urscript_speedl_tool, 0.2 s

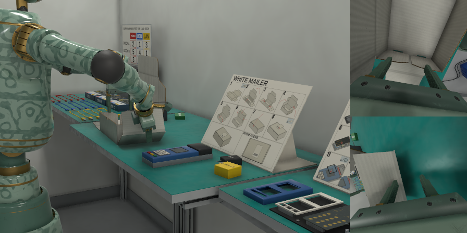R -106 383 1615, 2 79 61, 32 58 -75, 57. L -246 358 1959, 0 100 1, -92 0 -40, 86. Base. Camera 450, 0 20 98, 100 0 0

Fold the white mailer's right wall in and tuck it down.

speedl(in_tool([0.000, -0.121, 0.005, 0.00, 0.00, 0.00]), a=5) # right
rq_move(122) # right
speedl(in_tool([0.000, 0.000, 0.000, 0.00, 0.00, 0.00]), a=5) # left
rq_move(54) # left
set_base([0.000, 0.000, 0.00])
